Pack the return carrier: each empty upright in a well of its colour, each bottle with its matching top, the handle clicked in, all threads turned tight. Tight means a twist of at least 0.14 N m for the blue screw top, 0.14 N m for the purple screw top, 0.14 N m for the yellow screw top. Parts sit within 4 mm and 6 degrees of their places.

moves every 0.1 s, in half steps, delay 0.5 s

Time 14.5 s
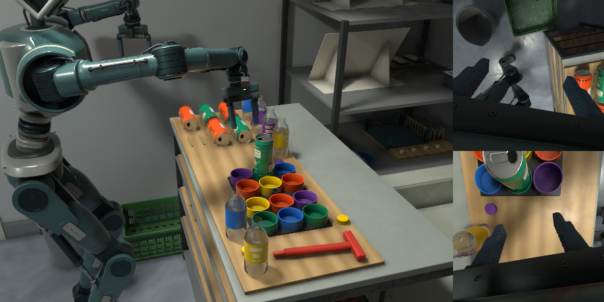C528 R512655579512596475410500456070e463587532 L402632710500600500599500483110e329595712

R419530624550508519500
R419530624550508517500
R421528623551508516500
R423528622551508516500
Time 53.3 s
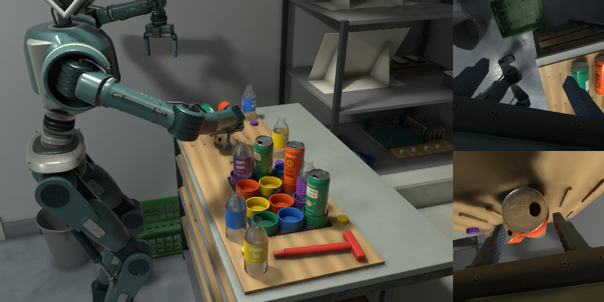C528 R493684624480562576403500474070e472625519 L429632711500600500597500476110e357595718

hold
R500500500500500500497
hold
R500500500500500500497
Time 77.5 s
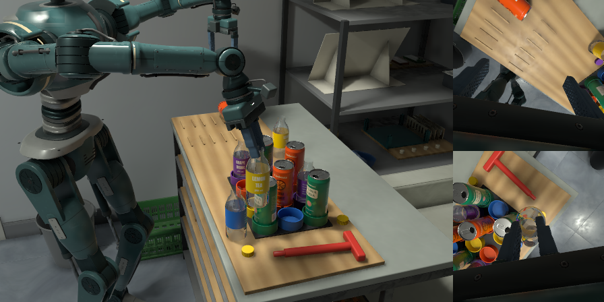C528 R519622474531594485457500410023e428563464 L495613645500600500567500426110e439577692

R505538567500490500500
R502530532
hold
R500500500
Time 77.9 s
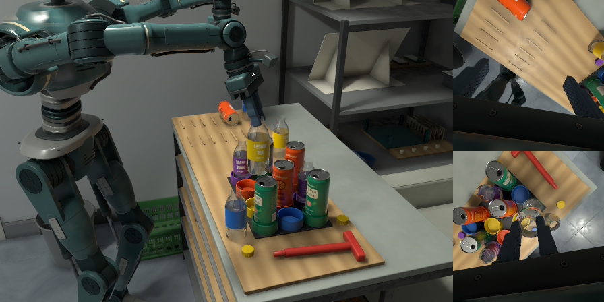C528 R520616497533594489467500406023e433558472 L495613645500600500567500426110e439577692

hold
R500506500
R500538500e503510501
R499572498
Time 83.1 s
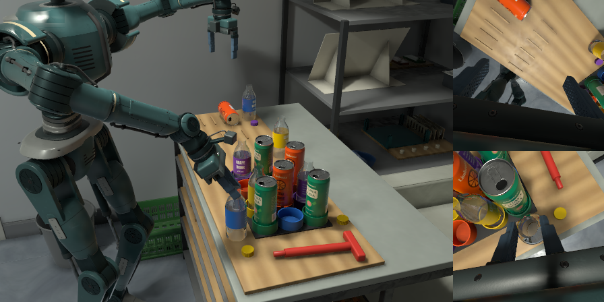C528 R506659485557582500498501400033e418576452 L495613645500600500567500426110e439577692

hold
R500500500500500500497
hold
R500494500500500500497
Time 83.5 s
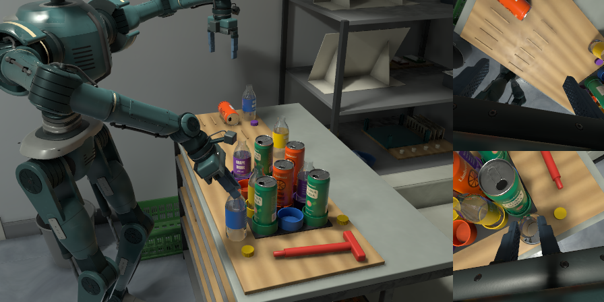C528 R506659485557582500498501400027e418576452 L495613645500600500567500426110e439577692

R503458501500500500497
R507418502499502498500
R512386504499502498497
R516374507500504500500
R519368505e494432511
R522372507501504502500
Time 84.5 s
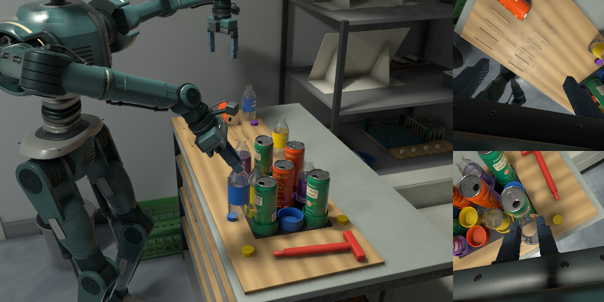C528 R508637486558582498496501400023e415566451 L495613645500600500567500426110e439577692

R615504537500524500500
R607518533500524500500
R580538524499518498500
R551554515499510498500
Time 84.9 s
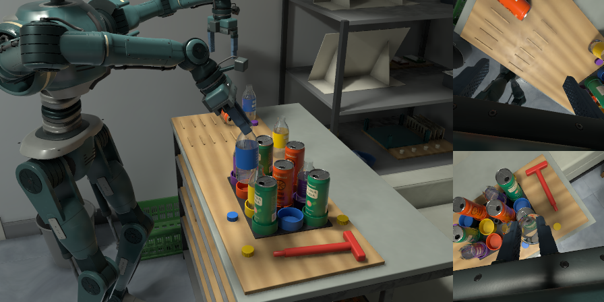C528 R515614487558582496492501400023e417555456 L495613645500600500567500426110e439577692

R525542503
R508518499499502498500
hold
hold
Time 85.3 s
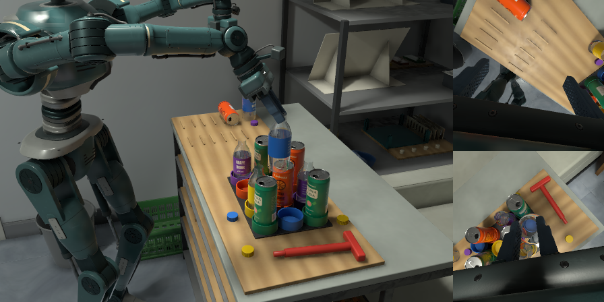C528 R536613494555582487477500403023e435559476 L495613645500600500567500426110e439577692

R502536499
R502574499
R502600499
R502600499
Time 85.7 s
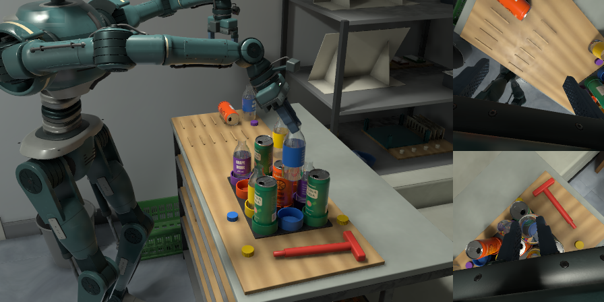C528 R543621496555582484472500404023e441565484 L495613645500600500567500426110e439576692

R500592500
R498580501501500497500
R500568500
R500558500
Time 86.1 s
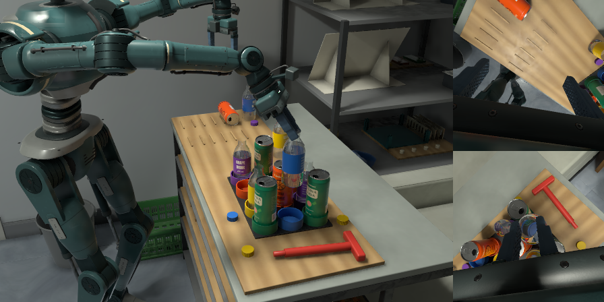C528 R543628496555582484472500404023e442569484 L495613645500600500567500426110e439577692

R500544500
R500532500
R500518500
hold
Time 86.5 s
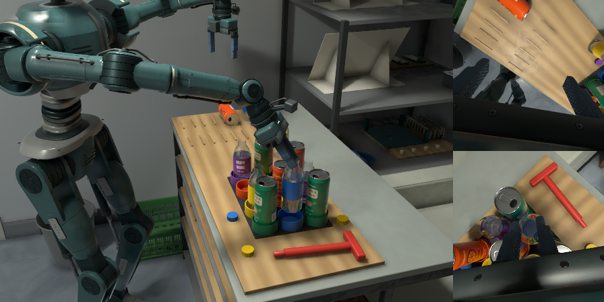C528 R543647496556582484472500404023e443579486 L495613645500600500567500426110e439576692

hold
R500502500501500502513
hold
hold
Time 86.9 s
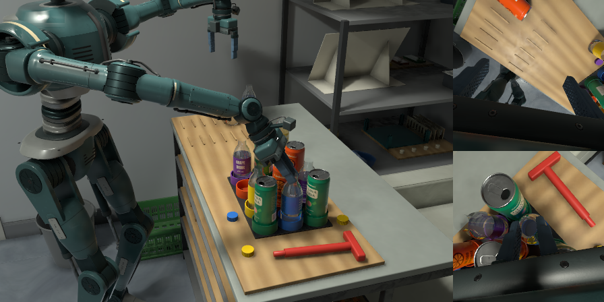C528 R543657496556581484472501404023e443586488 L495613645500600500567500426110e439577692

hold
R490480495500502500500
R473448487501506504500
R445430470503514507500e477418440
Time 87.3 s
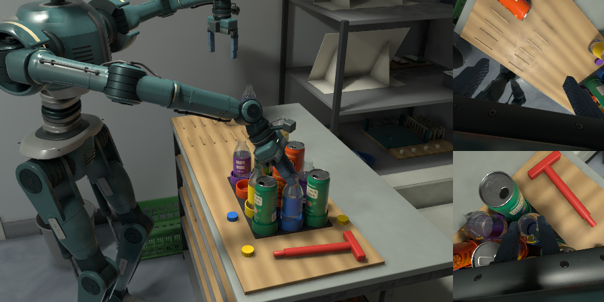C528 R543658496556582484472501404031e444586488 L495613645500600500567500426110e439576692

R409438454505524513500e459414422
R384454440507530517500e445424414
R375462437507532519500
R375466437509532518500
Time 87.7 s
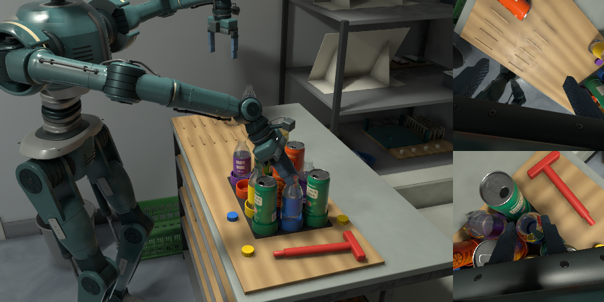C528 R541655495555582484471501404036e443585487 L495613645500600500567500426110e439577692

R373466438512534519500
R373464438514534518500 L510512513499500503460
R374464440513534516500 L526534535494500507460
R374466440513534516500 L541558555488498513460
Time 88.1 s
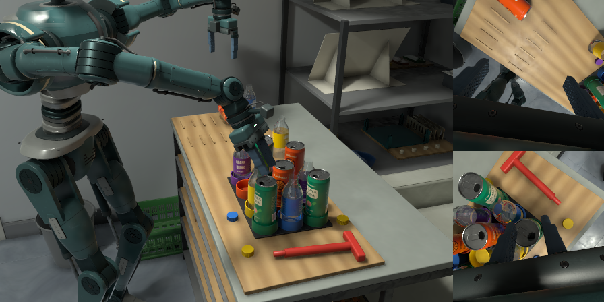C528 R523643486545587479456501410036e435569472 L495613645500600500567500426110e439576692

R374466442513532516500e397480446 L550570568486498514460
R374466442514532514500 L554574573486498514460
R374464442516534513500e384516451 L555576575484498515463
R377466443516534513500e382534456 L554574573485498517500
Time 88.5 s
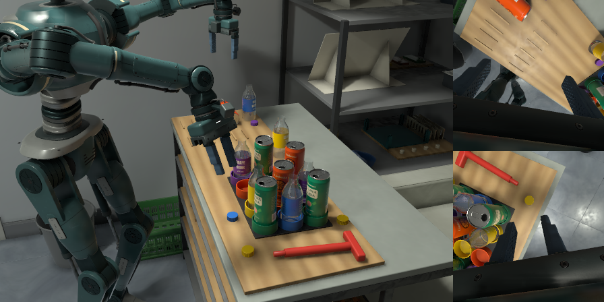C528 R497636473529593478436502423036e420560456 L496615647499600499567500426101e439577692

R384466444517532511500 L553570570486498514500
R385466446517530511500 L551564564489500511500
R382464445517530511500 L543554554491500510500
R387466447516530509500 L532540539492500507500
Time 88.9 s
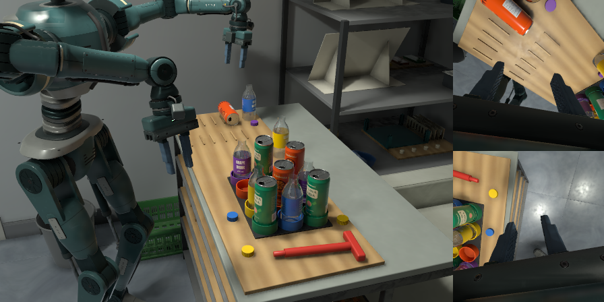C528 R471628461515597482420501440036e398556444 L507629661488599489568500427065e441578691

R403472454516526507500 L516520519
R429480467510520505500 L506506504500500500500
R464490484
L502500499
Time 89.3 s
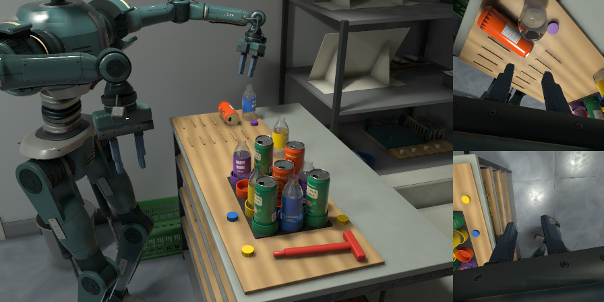C528 R447621450505599491408501460036e374563437 L517643675478595479569499427042e453580683

R499500498501500502500
hold
hold
hold
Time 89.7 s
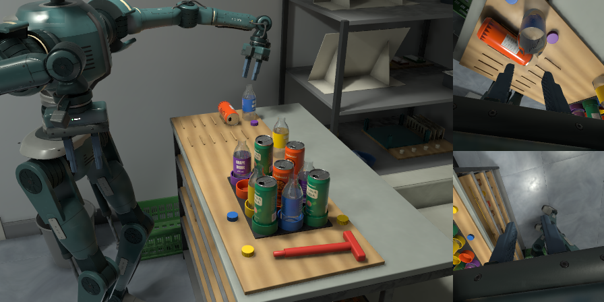C528 R429615441502600500403501476036e356574437 L520647679476594476569499427042e461584676

L497526499
L497550499
L497554499
L500542500500500500497
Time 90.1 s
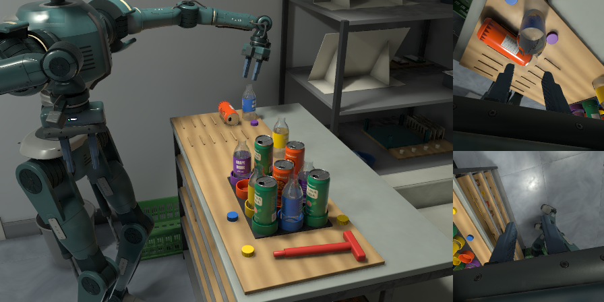C528 R429615441501600500403501476036e355574437 L520647679476594476569499427042e461583676

L500522500
L500508500500500500497
hold
L500500500500500500497
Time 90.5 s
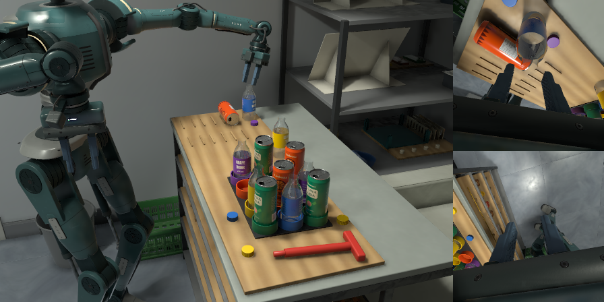C528 R429615441501600500403501476036e355574437 L520654678476594476569499427042e462585675

hold
L500500500500500500497
hold
L500500500500500500497
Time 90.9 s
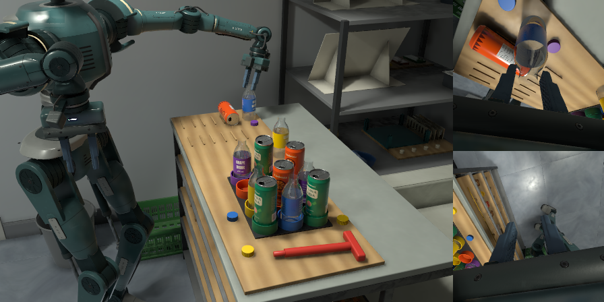C528 R429615441501600500403501476036e355574437 L520658678476594476569499427036e463588674

hold
L500500500500500500497
hold
L500502500500500500497
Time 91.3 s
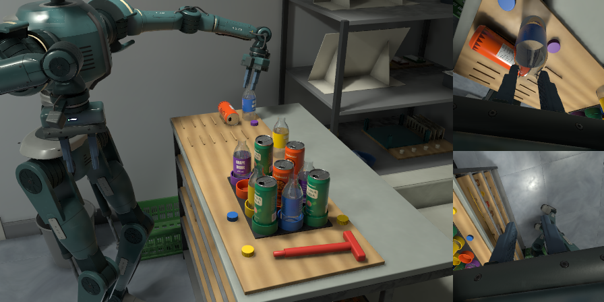C528 R429615441501600500403501476036e355574437 L520658678476594476569499427030e463588674

hold
L500496496500498500497
L505466479500492500497
L510434453500486500497
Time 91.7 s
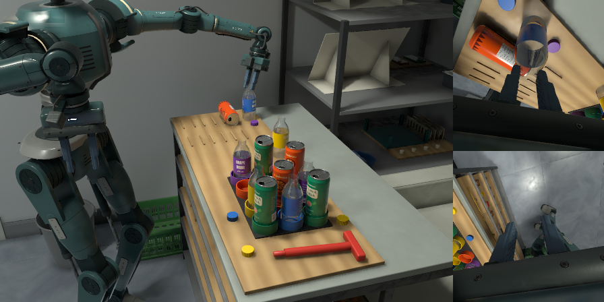C528 R429615441501600500403501476036e355574437 L520658678476594476569499427025e463588674

L516422419500476500500
L522432392500466500497e495468510
L526438378500462500500
L527442376498462501500
L525442377498462501500
